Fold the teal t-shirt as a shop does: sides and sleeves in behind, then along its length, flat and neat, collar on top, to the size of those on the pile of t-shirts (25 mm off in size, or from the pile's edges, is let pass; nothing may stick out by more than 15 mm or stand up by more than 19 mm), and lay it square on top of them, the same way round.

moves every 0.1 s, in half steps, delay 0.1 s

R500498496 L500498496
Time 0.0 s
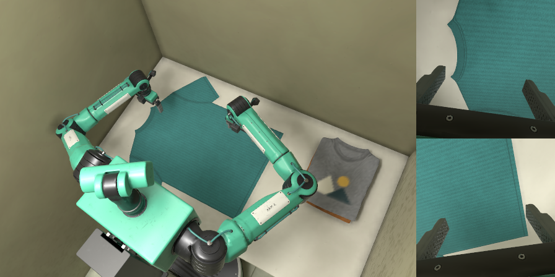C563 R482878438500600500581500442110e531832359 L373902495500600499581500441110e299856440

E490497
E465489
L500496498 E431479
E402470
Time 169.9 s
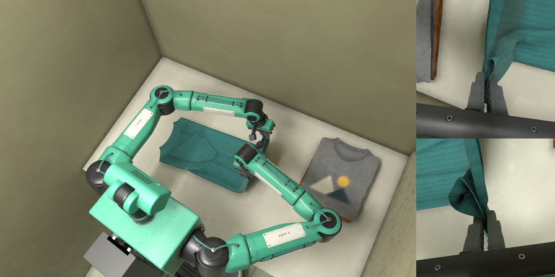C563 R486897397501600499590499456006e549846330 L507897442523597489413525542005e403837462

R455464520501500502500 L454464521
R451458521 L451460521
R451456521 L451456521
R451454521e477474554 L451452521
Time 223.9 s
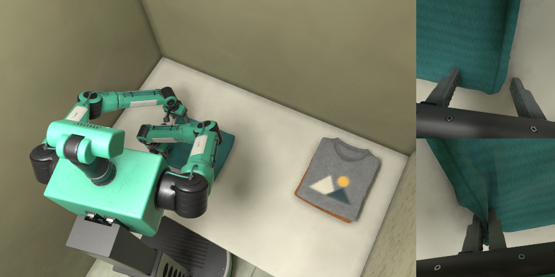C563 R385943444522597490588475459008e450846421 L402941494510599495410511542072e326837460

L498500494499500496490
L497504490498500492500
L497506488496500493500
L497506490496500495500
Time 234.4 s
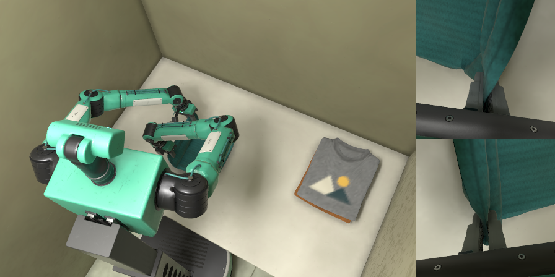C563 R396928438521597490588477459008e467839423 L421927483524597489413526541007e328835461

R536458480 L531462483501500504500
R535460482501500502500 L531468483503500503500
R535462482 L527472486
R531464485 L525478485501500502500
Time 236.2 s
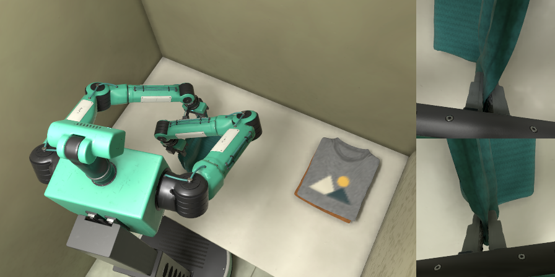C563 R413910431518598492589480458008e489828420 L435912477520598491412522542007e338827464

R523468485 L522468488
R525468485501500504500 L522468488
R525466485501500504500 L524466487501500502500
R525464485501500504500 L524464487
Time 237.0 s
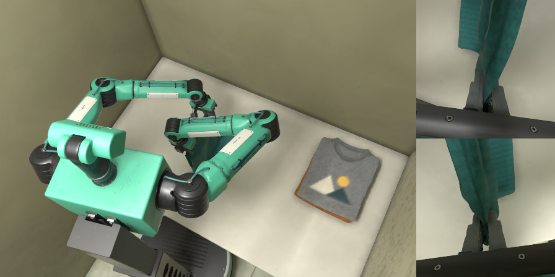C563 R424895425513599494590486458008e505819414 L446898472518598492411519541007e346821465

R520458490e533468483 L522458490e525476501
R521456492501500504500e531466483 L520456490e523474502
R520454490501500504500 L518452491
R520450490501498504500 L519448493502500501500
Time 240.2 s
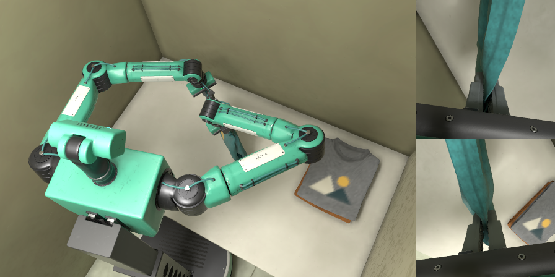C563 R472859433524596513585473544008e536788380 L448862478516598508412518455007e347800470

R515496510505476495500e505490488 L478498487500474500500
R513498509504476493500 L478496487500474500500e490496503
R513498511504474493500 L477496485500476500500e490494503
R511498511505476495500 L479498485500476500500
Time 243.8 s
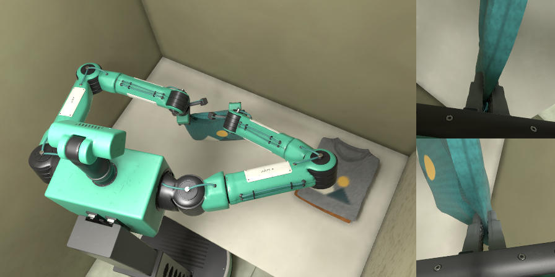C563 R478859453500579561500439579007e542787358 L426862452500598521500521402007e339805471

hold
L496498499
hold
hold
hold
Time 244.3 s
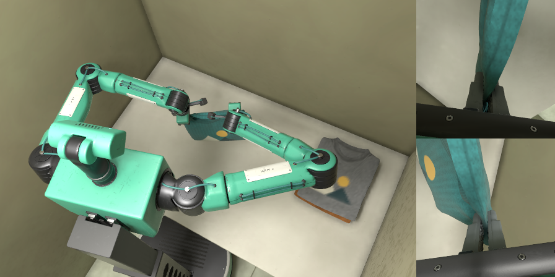C563 R478859452500579561500439579007e542787358 L426862452500598521500521402007e338805471

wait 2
Re499518496
Re500532492
R497500497e501540487
Re499544488
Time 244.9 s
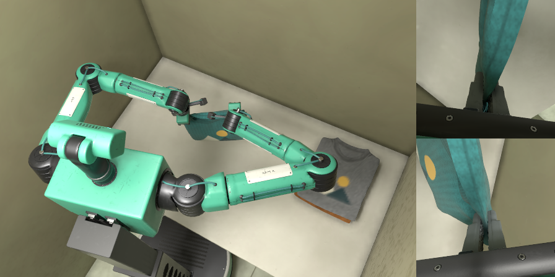C563 R478859452500579561500439579007e542790357 L426862452500598521500521402007e338804471

Re497540490
R496498499e497540490
Re495540491
Re497538488
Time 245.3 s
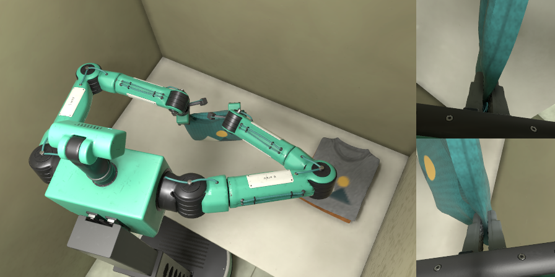C563 R478859452500579561500439579007e542799354 L426862452500598521500521402007e338805471

Re495540489
Re493542489
R496496499e492542492
Re490544492
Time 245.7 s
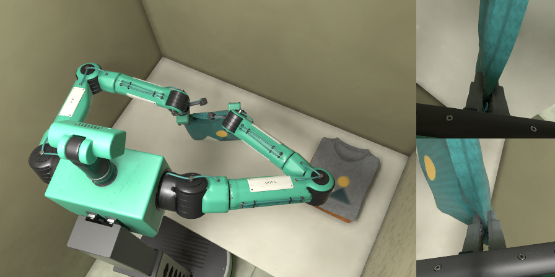C563 R478859452500579561500439579007e541808352 L426862452500598521500521402007e338805471

R496498499e491548488
R496498499502500499500e487550489
Re483552490
Re480554489
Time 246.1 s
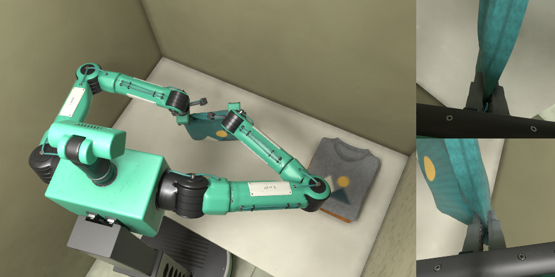C563 R478859453500579562501438579007e538818349 L426862453500598521500521402007e338805471

Re477558492
Re473562493
Re467566492
R496498499e463568493
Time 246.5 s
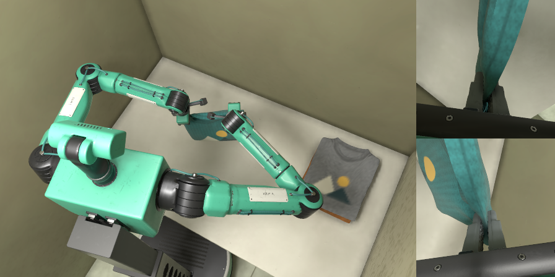C563 R478859453500579562501438579007e533830347 L426862452500598521500521402007e338805471

R495498497501498498500e455572496
Re449574497
R496496499e442574501
Re437574505
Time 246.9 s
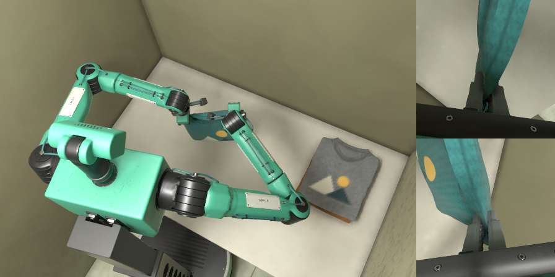C563 R478859452500579562500438579007e524846345 L426862452500598521500521402007e338805471

Re429574507
Re424572510
R496496501e421566515
Re416562519
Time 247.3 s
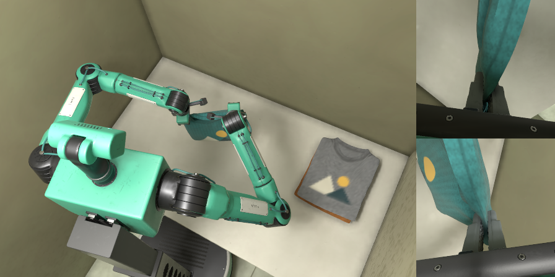C563 R478859452500579562500438579007e509862345 L426862452500598521500521402007e338805471

Re412556520
R496498499502500499500e411550522
Re439532519
hold
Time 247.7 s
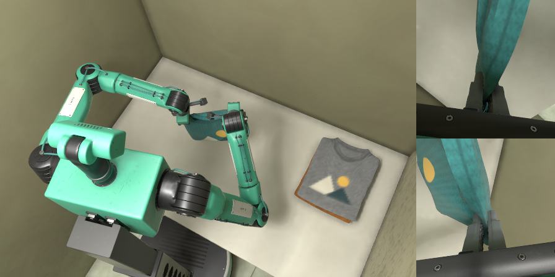C563 R477859452500579562501438579007e489875349 L426862452500598521500521402007e339805471

hold
hold
R497498497500498500500
hold
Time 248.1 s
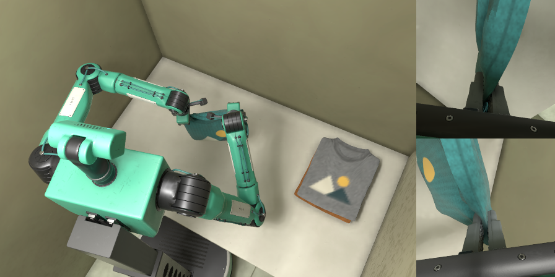C563 R478859452500579562501438579007e487876350 L426862452500598521500521402007e339805471

R498496499
hold
hold
hold
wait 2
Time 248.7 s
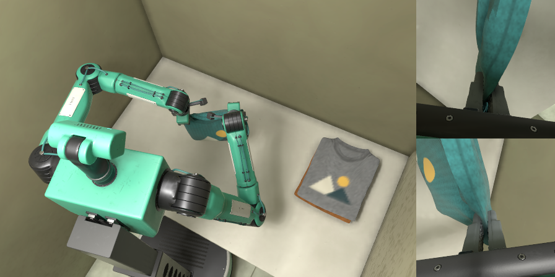C563 R478859452500579562500438579007e487876350 L426862452500598521500521402007e339805471

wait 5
B501495495
B502486486
B503475475
B504464464
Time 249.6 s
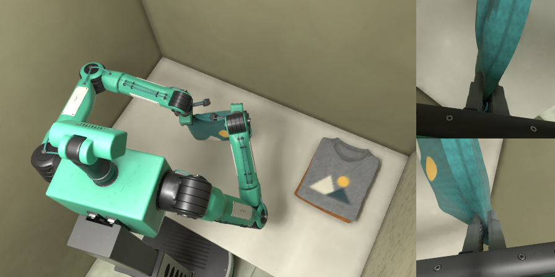C563 R483858449502579562502438579007e490876347 L432862451501598521497521402007e344805472

B504454454
B505447447
B505441441
B505438438
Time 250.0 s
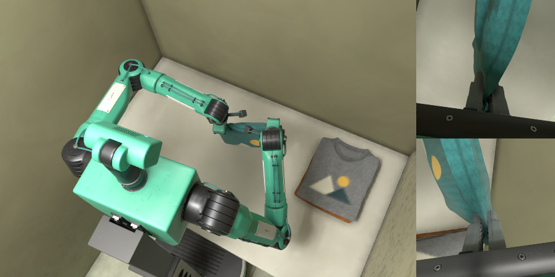C563 R521859428511579561514438578007e509876328 L470862437503598521482521404007e381805471

B505438438
B505439438
B505442441
B505448448
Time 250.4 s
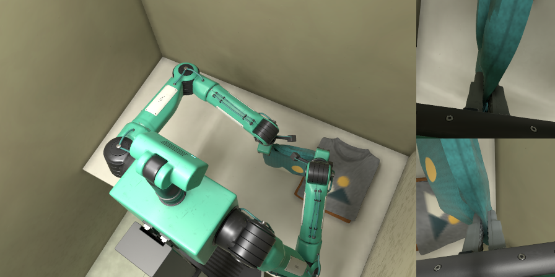C563 R562859393522579558529438573007e531876297 L514862411507598520465521409007e433805462

B504455456
B504465464
B503476475
B502487487
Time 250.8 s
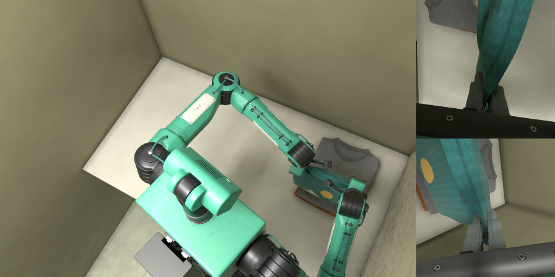C563 R585859365529579555538438569007e543876273 L540862390509598519453521414007e469805450

hold
hold
R496498501500502500500
hold
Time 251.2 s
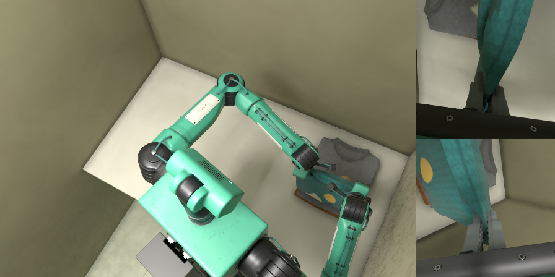C563 R586858363530579554538438569007e545876269 L541862389510598518452521415007e475805448

hold
hold
hold
hold
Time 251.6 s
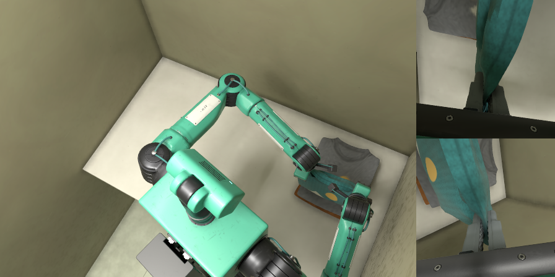C563 R587859362530579554539438568007e545876269 L542862388510598519452521415007e475805447

hold
hold
hold
hold
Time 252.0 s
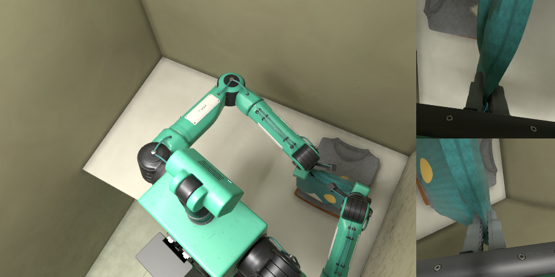C563 R587859363530579554539438569007e545876269 L542862388510598518452521415007e475805447

hold
hold
hold
hold
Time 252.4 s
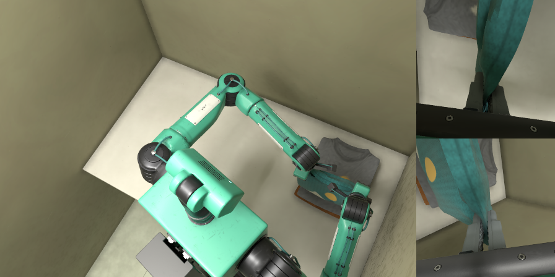C563 R587859363530579554539438569007e545876269 L542862388510598518452521415007e475805447

hold
hold
hold
hold
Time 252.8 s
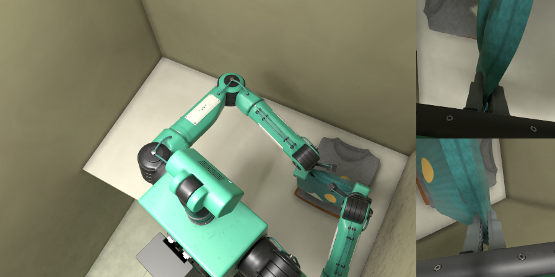C563 R587859363530579554539438569007e545876269 L542862388510598518452521415007e475805447

hold
hold
hold
hold
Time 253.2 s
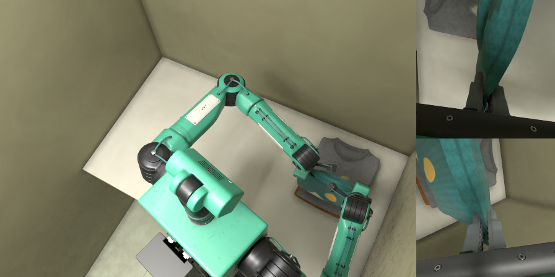C563 R587859363530579554539438569007e545876269 L542862388510598518452521415007e475805447

R494500491 L494498491
R493502482 L492500483499502499500
R492504477 L490500479
R490504479 L492502480
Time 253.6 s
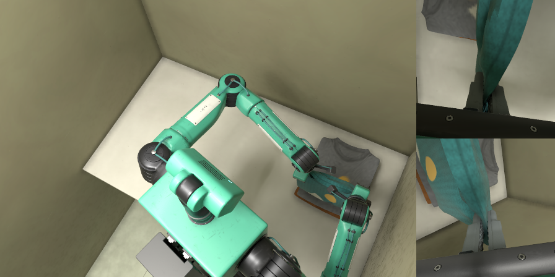C563 R586859360530579554539438569007e544876267 L541862386511598518452521415007e476805447

R492508480 L492504480
R493508482 L492506483
R493510482 L493506484
R496512484 L493508484
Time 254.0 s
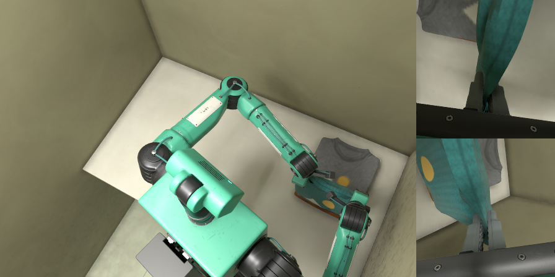C563 R585861356530579554539438569007e541876261 L540864382511598518452521415007e477807445

R497514489 L496510487
R499516490500502500500 L499512493
R501520496e483504494 L501516496
R503524500e484506496 L501520499
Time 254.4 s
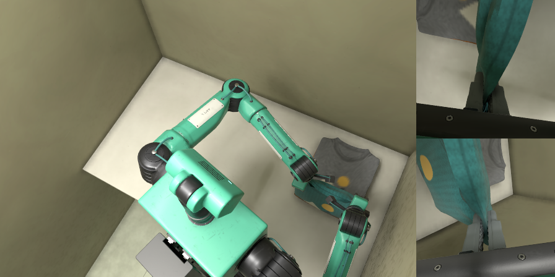C563 R585865353530579554539438568007e538876257 L540867379510598518452521415007e478808443

R503526503e487504496 L503524503
R503524506e490504498 L504524504
R506522514e497504508 L507522513
R510520521e504502521 L510522521
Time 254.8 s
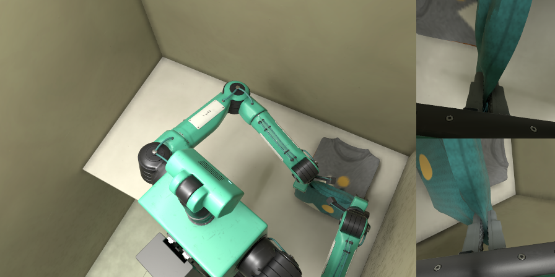C563 R587871355530579553539439569007e535877255 L542872380510598518452521415007e479811442

R517518531497500500500e514502531 L515520533501502499500
R518520538496500501500e521502541 L518520541
R518522538e518502541 L519522540501500499500
R517522537497502500500e515502538 L518524538
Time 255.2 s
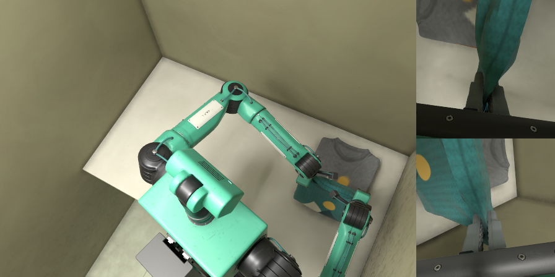C563 R591877362529580552540441570007e537878261 L546878388511598518452521415007e477812444

R517524534496502501500e514500537 L517526534504500499500
R515528533e511500534 L515528533
R515530530499500501500e510500530 L515530530
R514530531499500501500e510500533 L514530531501502499500
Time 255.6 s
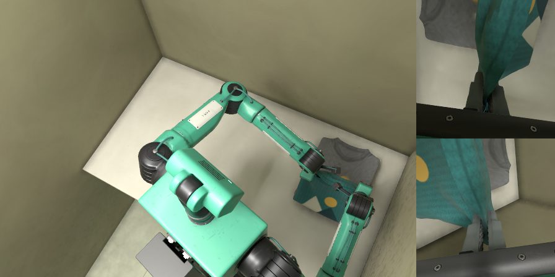C563 R595883369529582549541443571007e540878268 L551884395511597520452523415007e475814444

R514528531496500501500e510500533 L514528531
R514526528e510498533 L514528528503500497500
R512526527499500501500e510498530 L514526528
R512524527499500501500e510498530 L512524527
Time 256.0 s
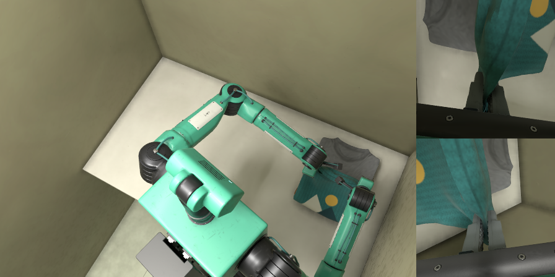C563 R599890376527584548541445573007e542878275 L554891402512597522452525416007e475816444

R513522524496502501500e508498531 L511524526
R511522523 L513524524501500499500
R510522524499500501500 L511522523
R511522523499500501500 L510520521
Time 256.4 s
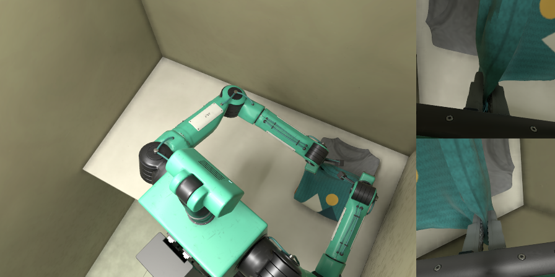C563 R602896382526585546542447574007e543878280 L558897408512597522452525416007e474819443

R510520521496500501500 L510520521501502499500
R508518520 L510520521
R508516517 L508518520501500499500
R507516516499500501500 L506516517
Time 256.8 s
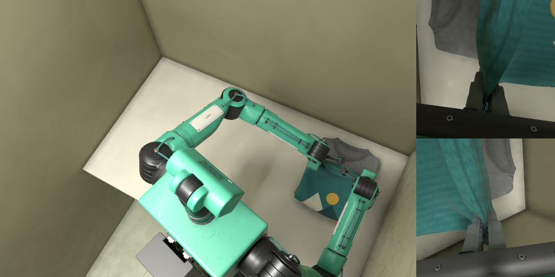C563 R605901387525586544542449575007e545877285 L561902413513597523452526416007e475821442

R506514514 L506514514501500499500
R506512514499502501500 L506512514
R504510513497502500500 L506510514
R504508510497500500500 L503510511501502499500
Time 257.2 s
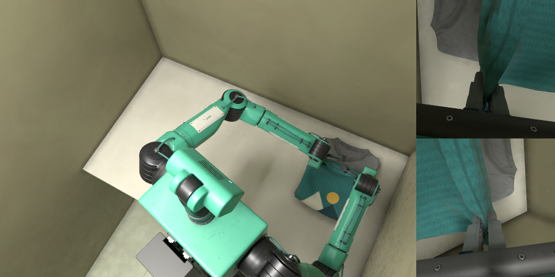C563 R607905390525587543543451575007e546876289 L563906416513596523452527416007e475823441

R503504506 L500504506
L499500501501500499500
hold
hold
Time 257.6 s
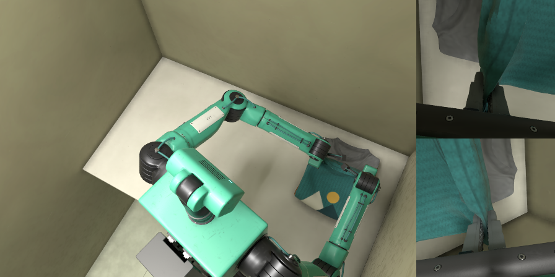C563 R608906391524587542543451576007e547876291 L563907417514596524452528416007e475823440

hold
hold
R499498499 L500498500
hold
R499498499
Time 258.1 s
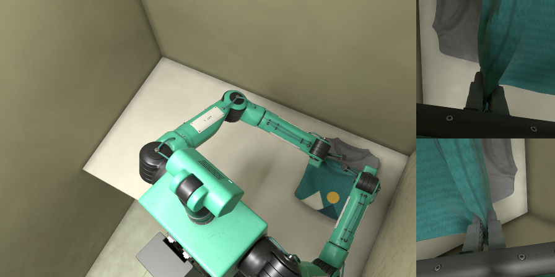C563 R608906391524587542543451576007e547876291 L564907417514596524452528416007e475823440

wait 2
R500498503 L500498503
R503498509499500501500 L503498509
R504498513 L504500513
R506500514499500501500 L506500514
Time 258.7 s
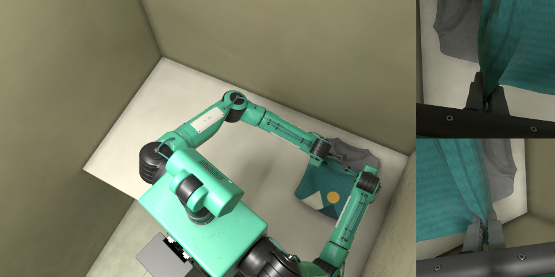C563 R609906392524588542543452576007e548875292 L564907418514596524452528416007e475823440

R506498514 L506500514
R506498514497500500500 L506498514e510494496
R506500514 L506500514
R506498514499502501500 L506500514
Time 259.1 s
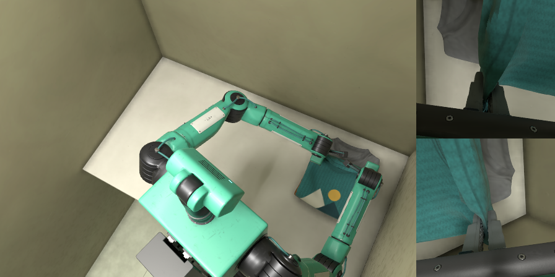C563 R611907395523588541543453577007e550874296 L566907422514596524452527416007e476823440

R504498513499502501500 L504498513
R503498509 L501498510
R501498504 L500498506
R499498501
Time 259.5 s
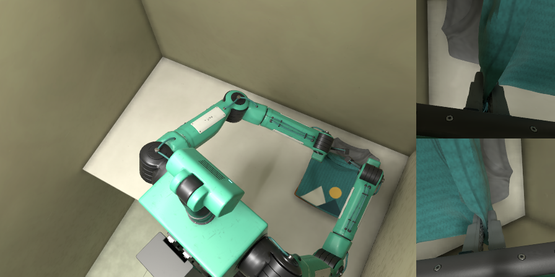C563 R612907398523589540544454577007e551873299 L567908424514596524452527416007e477823439

hold
hold
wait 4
R499496499e498502510
Re500506511
